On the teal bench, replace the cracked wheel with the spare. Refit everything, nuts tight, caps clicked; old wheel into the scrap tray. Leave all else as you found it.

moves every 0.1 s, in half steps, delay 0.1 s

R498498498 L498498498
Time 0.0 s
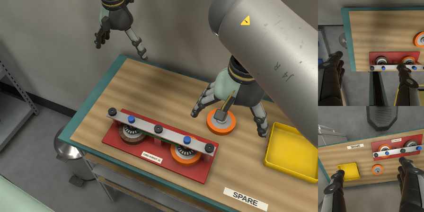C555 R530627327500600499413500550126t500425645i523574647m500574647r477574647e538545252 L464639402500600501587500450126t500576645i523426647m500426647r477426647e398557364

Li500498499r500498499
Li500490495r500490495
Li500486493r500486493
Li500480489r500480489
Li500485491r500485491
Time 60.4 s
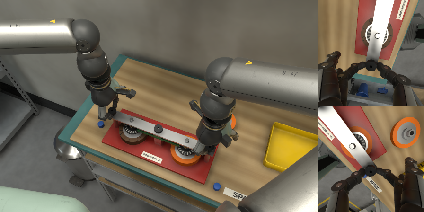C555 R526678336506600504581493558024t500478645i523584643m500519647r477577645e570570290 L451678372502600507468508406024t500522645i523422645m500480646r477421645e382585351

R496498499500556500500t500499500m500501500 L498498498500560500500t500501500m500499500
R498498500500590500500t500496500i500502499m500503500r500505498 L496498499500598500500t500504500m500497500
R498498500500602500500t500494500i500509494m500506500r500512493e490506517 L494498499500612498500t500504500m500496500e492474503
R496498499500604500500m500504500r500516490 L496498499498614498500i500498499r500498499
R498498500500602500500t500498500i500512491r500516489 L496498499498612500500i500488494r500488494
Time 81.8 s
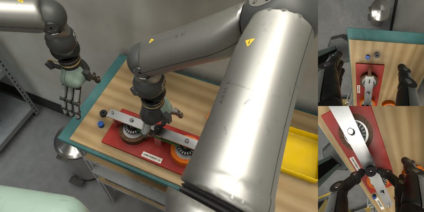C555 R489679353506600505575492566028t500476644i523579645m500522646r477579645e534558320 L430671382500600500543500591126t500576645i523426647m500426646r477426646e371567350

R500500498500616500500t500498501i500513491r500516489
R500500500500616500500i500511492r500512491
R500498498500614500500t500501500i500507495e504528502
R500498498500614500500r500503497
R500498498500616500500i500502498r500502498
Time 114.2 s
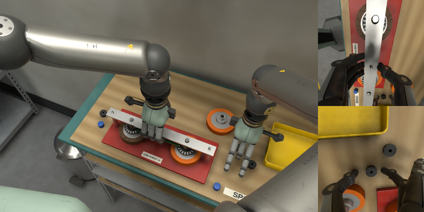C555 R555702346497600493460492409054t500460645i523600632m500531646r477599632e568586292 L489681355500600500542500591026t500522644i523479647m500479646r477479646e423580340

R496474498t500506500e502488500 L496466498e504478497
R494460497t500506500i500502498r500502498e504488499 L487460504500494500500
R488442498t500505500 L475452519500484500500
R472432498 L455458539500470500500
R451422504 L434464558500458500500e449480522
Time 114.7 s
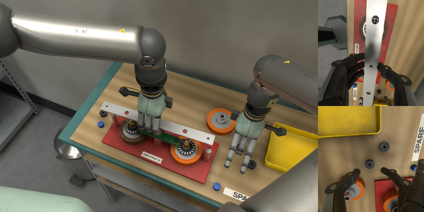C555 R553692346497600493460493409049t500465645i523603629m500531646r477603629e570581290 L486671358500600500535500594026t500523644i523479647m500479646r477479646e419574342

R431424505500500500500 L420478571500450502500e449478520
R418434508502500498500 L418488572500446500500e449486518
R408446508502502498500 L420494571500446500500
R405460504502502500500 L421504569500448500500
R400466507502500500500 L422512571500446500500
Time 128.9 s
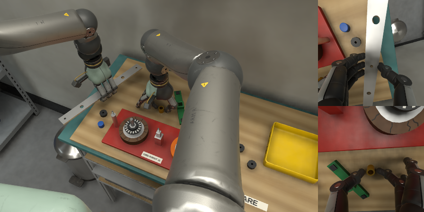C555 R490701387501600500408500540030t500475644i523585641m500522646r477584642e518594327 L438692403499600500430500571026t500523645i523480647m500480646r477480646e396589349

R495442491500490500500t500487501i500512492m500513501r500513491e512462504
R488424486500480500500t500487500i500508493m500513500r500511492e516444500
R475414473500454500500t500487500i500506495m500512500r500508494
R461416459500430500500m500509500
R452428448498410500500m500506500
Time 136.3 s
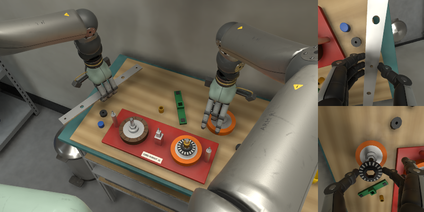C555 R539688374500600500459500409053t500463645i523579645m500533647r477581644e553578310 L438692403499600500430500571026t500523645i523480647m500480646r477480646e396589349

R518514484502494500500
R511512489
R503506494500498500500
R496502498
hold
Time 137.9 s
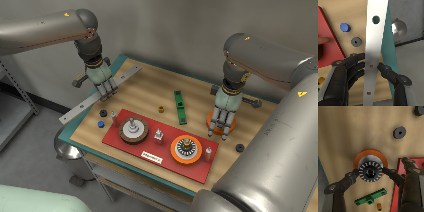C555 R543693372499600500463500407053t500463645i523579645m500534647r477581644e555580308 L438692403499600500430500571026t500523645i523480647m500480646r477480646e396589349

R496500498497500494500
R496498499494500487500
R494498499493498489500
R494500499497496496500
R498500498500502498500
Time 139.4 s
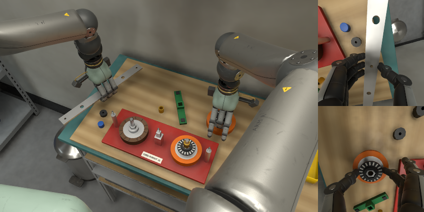C555 R543695372506600496463499407053t500463645i523579645m500534647r477581644e550581312 L438692403499600500430500571026t500523645i523480647m500480646r477480646e396589349

hold
hold
R499498496
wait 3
R498500498
R498502498
hold
hold
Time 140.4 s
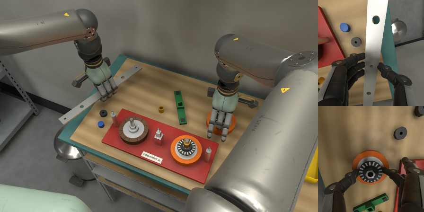C555 R543696372506600497463499407053t500463645i523579645m500534647r477581644e550582312 L438692403499600500430500571026t500523645i523480647m500480646r477480646e396589349

Rt500505500i500499500m500492499r500499500
Rt500495503i500498501m500504503r500497501
Rt500478504i500497501m500522503r500496501
Rt500466501i500497502m500529502r500495502
Rt500470498i500497501m500530499
Rt500479496m500524497
Rt500490497m500513497
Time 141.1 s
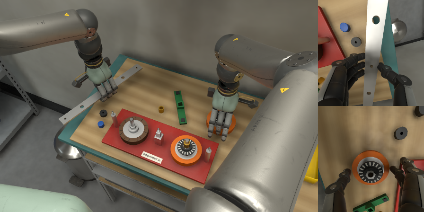C555 R543697372505600496463499407106t500436648i523575646m500560650r477575646e550583312 L438692403499600500430500571026t500523645i523480647m500480646r477480646e396589349

Rt500494498m500508498
Rt500496499
R496494498
R496488498
R498480498
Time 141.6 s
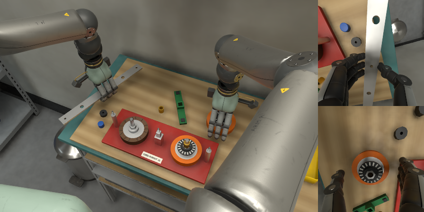C555 R543696372506600496463499407126t500424645i523574646m500574647r477574647e550582312 L438692403499600500430500571026t500523645i523480647m500480646r477480646e396589349

R499472496
R487464494
R469456494
R446454493502500500500
R425452490502500502500
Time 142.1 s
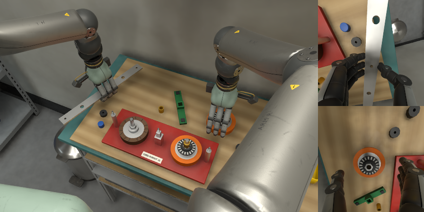C555 R540689371505600497463499407126t500424645i523574646m500574647r477574647e552578311 L438692403499600500430500571026t500523645i523480647m500480646r477480646e396589349

R411456487500502502500
R405460488500502502500e475480519
R403466488500502502500e467482524
R401468487502502502500
R401474485502502502500
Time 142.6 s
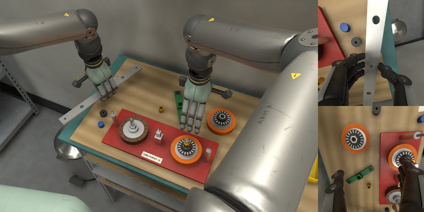C555 R517678369504600498461500408126t500424645i523574646m500574647r477574647e548571313 L438692403499600500430500571026t500523645i523480647m500480646r477480646e396590349

R401476485500502502500
R399482487499502504500
R399488487
R401500487502502502500
R399510485502502502500e437512532
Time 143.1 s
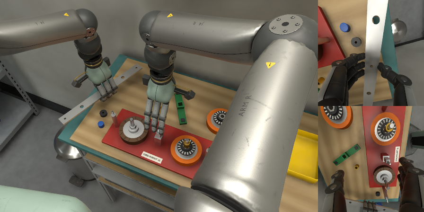C555 R491673366502600499460500408126t500424645i523574646m500574647r477574647e538571320 L438692403499600500430500571026t500523645i523480647m500480646r477480646e396590349

R409526486
R423546490502502502500
R445556491
R472550494
R490534497
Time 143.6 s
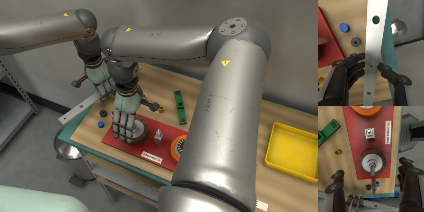C555 R469682363501600500458500409126t500424645i523574646m500574647r477574647e524578327 L438692403500600500430500571026t500523645i523480647m500480646r477480646e396590349

hold
R501500496
hold
hold
R498514498t500504500i500496500m500496500r500496500
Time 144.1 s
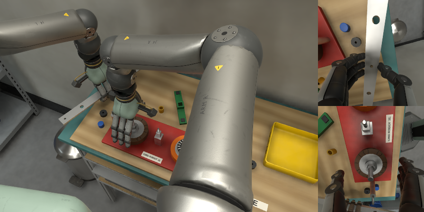C555 R467686363500600500458500409126t500424645i523574646m500574647r477574647e523581327 L438692403500600500430500571026t500523645i523480647m500480646r477480646e396589349

R498530498t500507500i500493500m500493500r500493500
R501540496t500510500i500490500m500490500r500491500
R502540496t500510500i500490500m500490500r500490500
R501534496t500509500i500490500m500490500r500490500
R498522498t500507499i500489499m500490499r500489499
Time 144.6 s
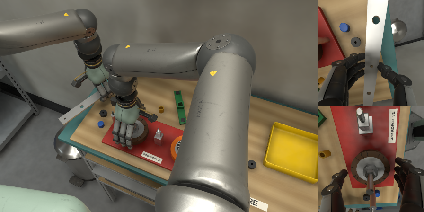C555 R467695363500600500458500409112t500434646i523563647m500563647r477564647e521586327 L438692403500600500430500571026t500523645i523480647m500480646r477480646e396590349

R500510498t500506499i500489500m500490499r500489499
R500502498t500506499i500489500m500490500r500489500
Rt500496500i500494500m500501500r500495500
Rt500498500i500499500m500498500r500499500
Rt500512502i500495501m500492501r500494501
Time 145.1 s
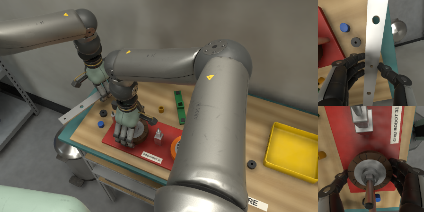C555 R467698362500600500458500409098t500439645i523549646m500555646r477550646e520588327 L438692403500600500430500571026t500523645i523480647m500480646r477480646e396590349

Rt500528501i500487500m500485501r500486500
Rt500537498i500481499m500480500r500481499
Rt500534498m500479500r500481499
Rt500536497i500478498m500476499r500478498
hold
R500490498
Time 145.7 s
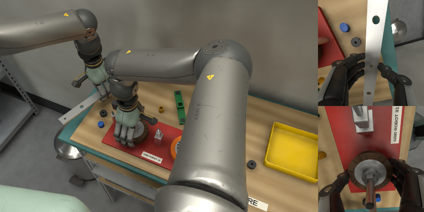C555 R467698363500600500458500409094t500442645i523548647m500554646r477549647e520588327 L438692403500600500430500571026t500523645i523480647m500480646r477480646e396590349

R500482498
R498472498
R499464496
R499456496
R500450498e502466502
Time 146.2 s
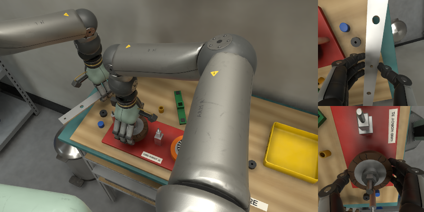C555 R467692363500600500458500409094t500442645i523548647m500554646r477548647e522585327 L438692403500600500430500571026t500523645i523480647m500480646r477480646e396589349

R500442498
R498438498
R498434498
R502432496 Lt500473488m500514495
R523442493
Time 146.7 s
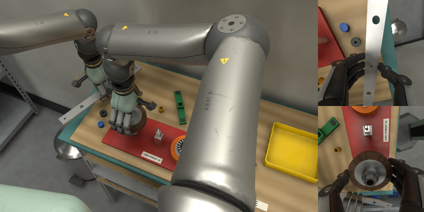C555 R467676363500600500458500409094t500442645i523548647m500554646r477548647e524576327 L438692403500600500430500571026t500523645i523480647m500480646r477480646e396589349

R546456490e537460482
R576470486e554458473
R595478484e569468462
R605484481e576482455
R605488481e573492453
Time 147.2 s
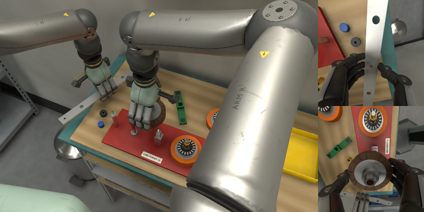C555 R485668360500600500458500409094t500442645i523548647m500554646r477548647e537565320 L438692403500600500430500571026t500523645i523480647m500480646r477480646e396589349

R605492481e569496450
R603496483500502500500e563500450
R601498483e557500449
R603500481
R601500481
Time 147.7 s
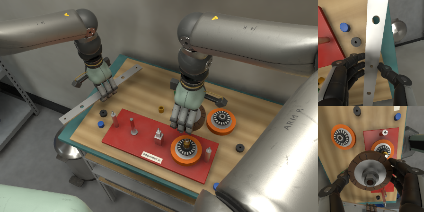C555 R514667356500600500457500410094t500442645i523548647m500554646r477548647e556564305 L438692403499600500430500571026t500523645i523480647m500480646r477480646e396589349

R605502481
R603502483
R601504483
R601506483500502498500
R603508481
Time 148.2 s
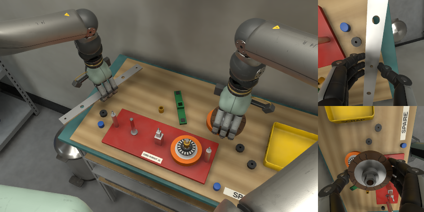C555 R543669352499600500457500410094t500442645i523548647m500554646r477548647e569566290 L438692403499600500430500571026t500523645i523480647m500480646r477480646e396589349

R601510481
R599512482
R599516482
R599518482
R601522483
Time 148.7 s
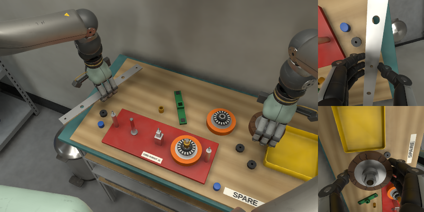C555 R572674348499600500457500410094t500442645i523548647m500554646r477548647e575570280 L438692403499600500430500571026t500523645i523480647m500480646r477480646e396590349

R599528480500502498500e502532500
R593536482e499534510
R581542484e494536519 Le514504498
R556542489e491538523
R527538491
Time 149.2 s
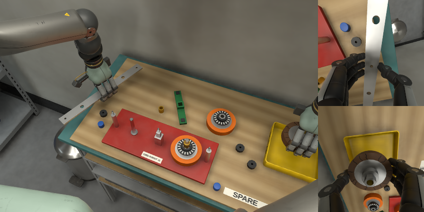C555 R597685344499600500456499410094t500442645i523548647m500554646r477548647e575577280 L438692403499600500430500571026t500523645i523480647m500480646r477480646e396589349

R509520495
hold
hold
hold
hold
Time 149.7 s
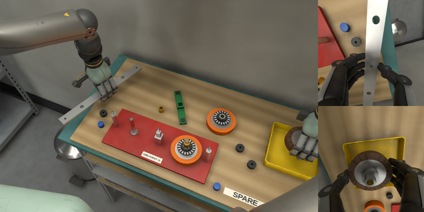C555 R599689343500600500456500410094t500442645i523548647m500554646r477548647e575581281 L438692403499600500430500571026t500523645i523480647m500480646r477480646e396589349

hold
R488492496500498500500
R479492493500496500500
R473496489502496498500
R475502489500496498500
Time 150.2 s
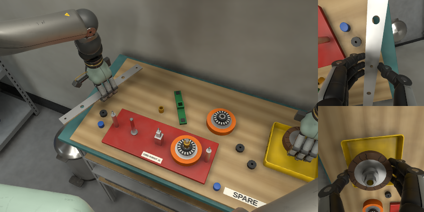C555 R597689343500600500458500409094t500442645i523548647m500554646r477548647e575581280 L438692403499600500430500571026t500523645i523480647m500480646r477480646e396589349

R483502492500498500500
hold
hold
hold
R496506498
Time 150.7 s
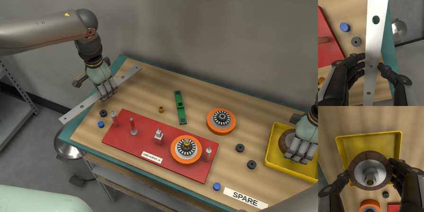C555 R594690342500600500459500409094t500442645i523548647m500554646r477548647e576581278 L438692403499600500430500571026t500523645i523480647m500480646r477480646e396590349

R496516498
R498526498
R498532498
R498532498
R499528496
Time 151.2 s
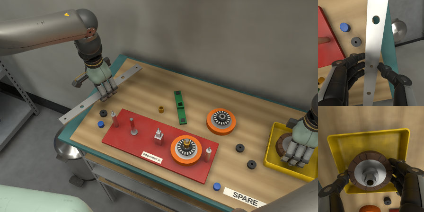C555 R594698342500600500459500409094t500442645i523548647m500554646r477548647e575584281 L438692403499600500430500571026t500523645i523480647m500480646r477480646e396589349

R496520498
R496510498
R496504498
hold
hold
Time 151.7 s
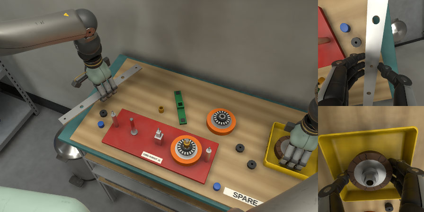C555 R594702342500600500459500409094t500442645i523548646m500553646r477548646e573587283 L438692402500600500430500571026t500523645i523480647m500480646r477480646e396589349

hold
R496502498502496500500t500528499i500485499m500482500r500484499
R496500498t500509501i500495500m500494500r500495500
R498500498500496498500t500499500i500501500m500501500r500501500
hold
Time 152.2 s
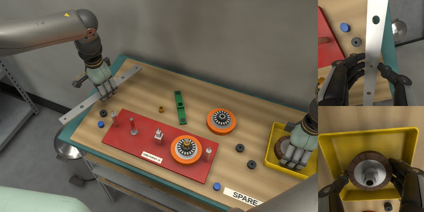C555 R594702342499600500460499408095t500441645i523548646m500554646r477549646e574587283 L438692402499600500430500571026t500523645i523480647m500480646r477480646e396590349

Rt500499500m500501500r500501500
R497498496i500501500
R497494496t500498500i500502500m500502500r500502500
R498486498t500496500i500509500m500506500r500509500
R498474498t500493500i500512500m500509500r500514500
